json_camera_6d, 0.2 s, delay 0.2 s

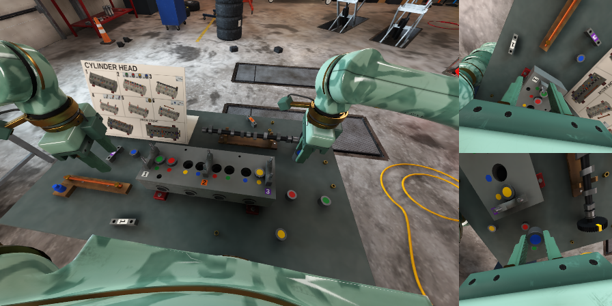R 199 0 425, 0 60 80, 28 -77 57, 32. L -305 11 381, 1 59 81, -19 -79 58, 51. Base. Camera 530, 0 -59 -80
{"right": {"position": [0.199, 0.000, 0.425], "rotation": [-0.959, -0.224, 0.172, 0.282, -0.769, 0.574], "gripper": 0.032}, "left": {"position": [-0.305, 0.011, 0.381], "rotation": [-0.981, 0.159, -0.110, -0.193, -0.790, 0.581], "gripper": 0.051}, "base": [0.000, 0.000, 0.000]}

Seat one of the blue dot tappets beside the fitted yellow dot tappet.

{"right": {"position": [0.100, 0.001, 0.417], "rotation": [-0.982, -0.154, 0.113, 0.191, -0.784, 0.591], "gripper": 0.000}, "left": {"position": [-0.305, 0.012, 0.381], "rotation": [-0.981, 0.160, -0.109, -0.193, -0.790, 0.582], "gripper": 0.051}, "base": [0.000, 0.000, 0.000]}
